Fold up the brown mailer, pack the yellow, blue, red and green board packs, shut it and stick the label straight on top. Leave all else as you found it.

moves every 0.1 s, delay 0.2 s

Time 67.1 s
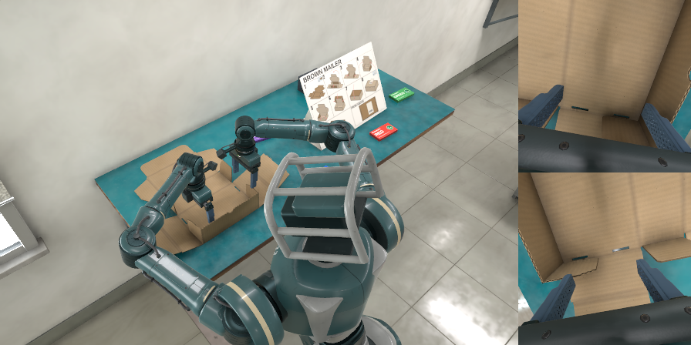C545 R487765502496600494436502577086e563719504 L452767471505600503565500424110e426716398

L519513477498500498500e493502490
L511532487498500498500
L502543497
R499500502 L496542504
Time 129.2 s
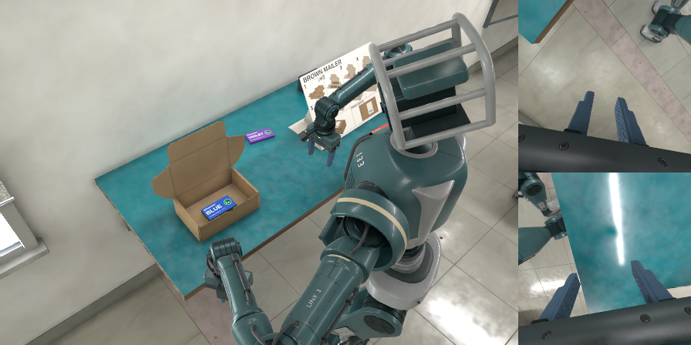C545 R556754517500600500431500573072e617679556 L482754385500600500596500472030e508680317

B493465483
B493464482
B492462482
B492461481
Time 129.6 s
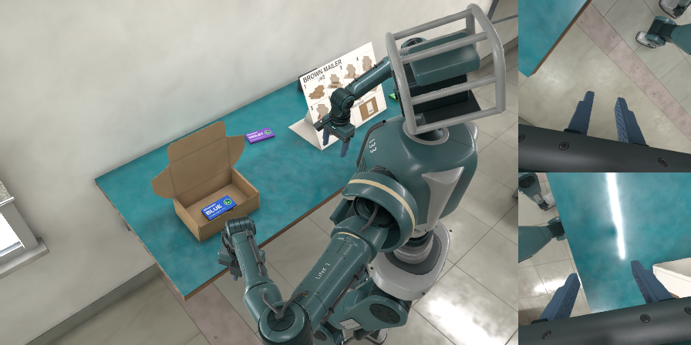C545 R570754530500600500435500576072e634679565 L490754401500600500594500467030e513680332

B492460480
B492460480
B492459480
B491459480
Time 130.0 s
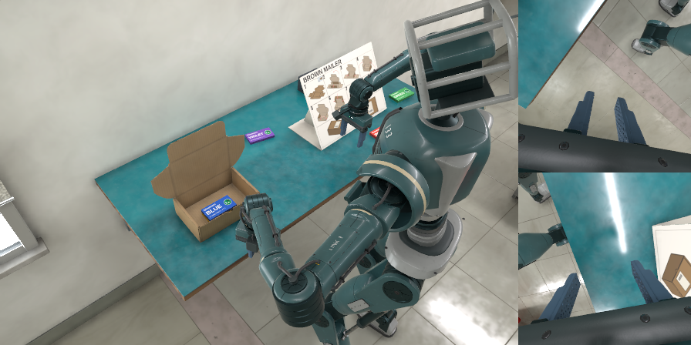C545 R586754541500600500439500579072e648679572 L500754417500600500593500463030e518680345

B491459479
B491459479
R500500500 B492459479
B492459480
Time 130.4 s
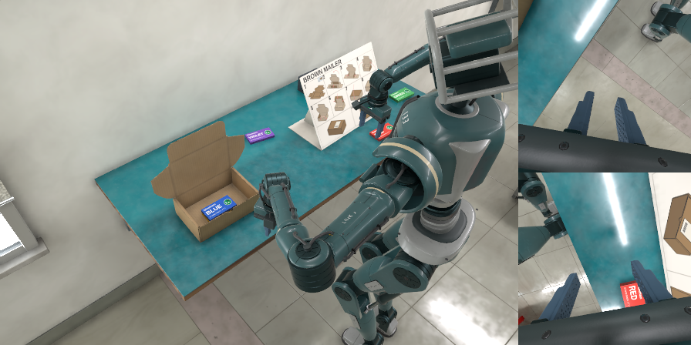C545 R608754556500600500444500583072e675679583 L513754438500600500590500456030e527680367

B492459480
B492460481
B492461481
B493463481
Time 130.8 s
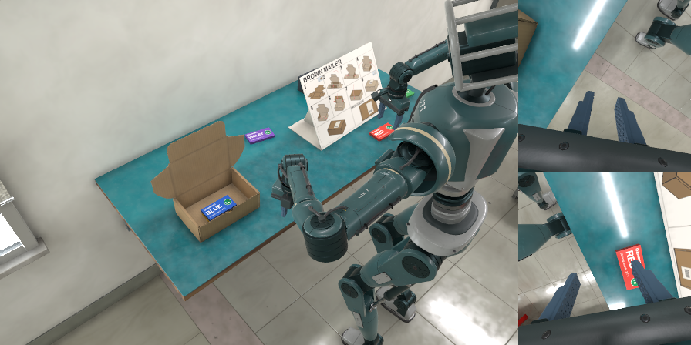C545 R627754567500600500449500586072e696679591 L526754455500600500587500451030e536680383

B493464482
B493466483
B493467484
B494469484
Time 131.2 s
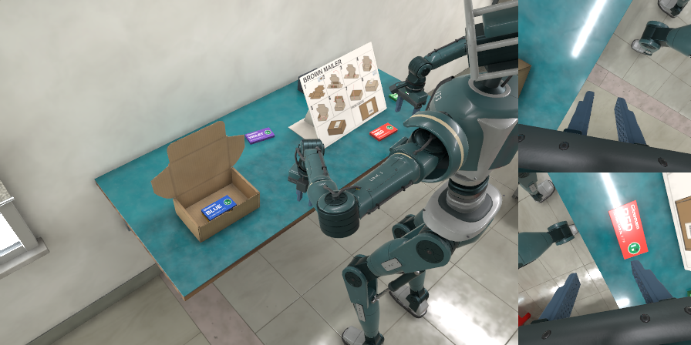C545 R646754577500600500454500589072e715679597 L539754470500600500585500447030e545680397

B494471486
B495473487
B495475488
B496478488
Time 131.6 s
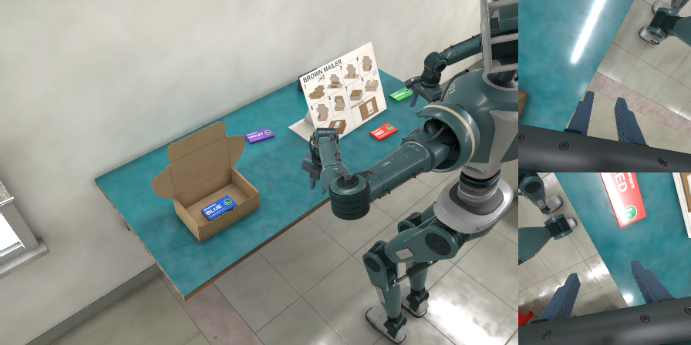C545 R661754583500600500458500591072e731679600 L550754481500600500582500443030e553680409

B496480490
B497483491
B497485493
B497488494
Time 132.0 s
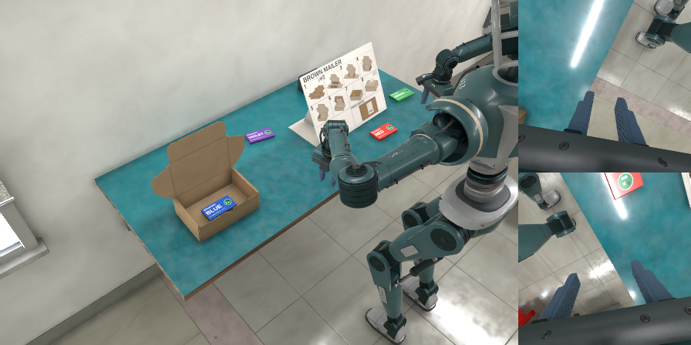C545 R672754588500600500460500592072e743679603 L557754489500600500580500441030e558680416

B498491496
B499494497
B500496498
hold
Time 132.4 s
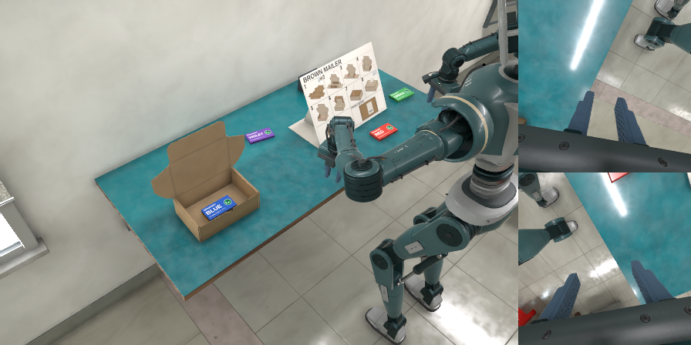C545 R676754590500600500462500592072e747679603 L561754492500600500580500440030e560680419

hold
hold
L514503518500502500540
L528505536500504500540
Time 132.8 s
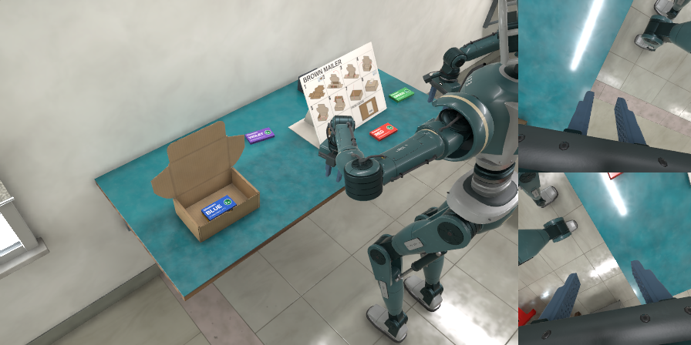C545 R677754590500600500462500592072e748679604 L561754493500600500580500439030e561680420

L536507545500506500540
L536507544500506500540
L535507543500505500532e482497565
L535506544501505500500e489497569
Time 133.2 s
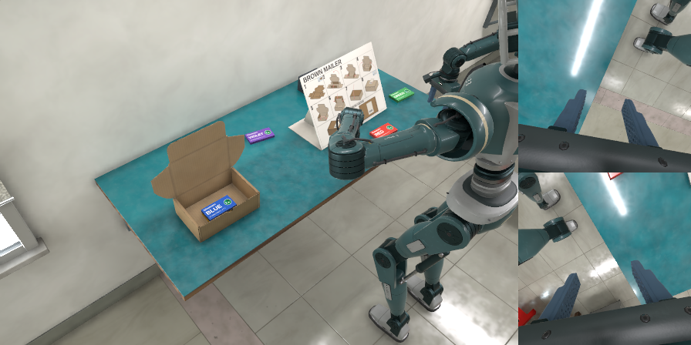C545 R677754590500600500462500592072e748679604 L574756509500600499575500434060e551679442

L535506544501505500500
L535507544501506500500
L535507544500506500500
L535507544500506500500
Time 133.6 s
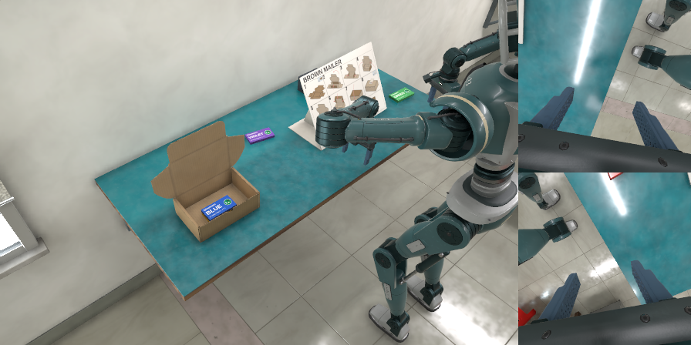C545 R677754590500600500462500592072e748679604 L589759528500600500570500428083e548679470

L536506545501505500500e516506558
L535506544501505499500e521505555
L535506544501506499500
L535507544500506500500
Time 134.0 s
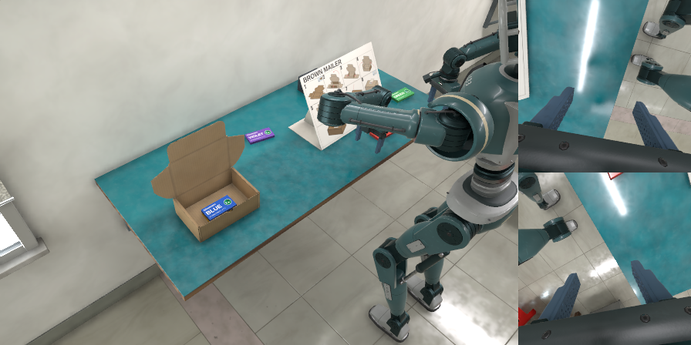C545 R677754590500600500462500592072e748679604 L604762546500600500564500423083e555682496

L535507544501505500500
L535507544501505500500
L535506544e537509539
L533506541e538507535
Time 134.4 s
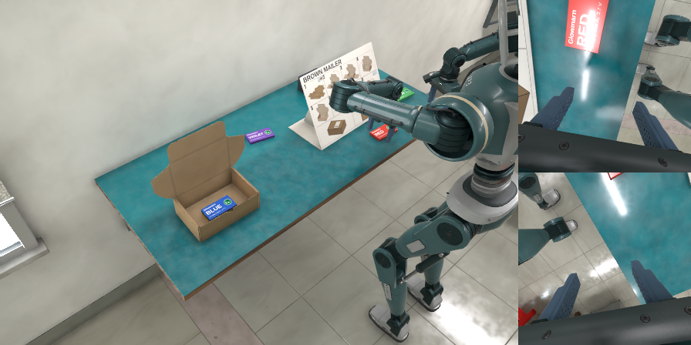C545 R677754590500600500462500592072e748679604 L619765565500600500558500418083e568687515

L521504526
L507501510501501500500
hold
hold
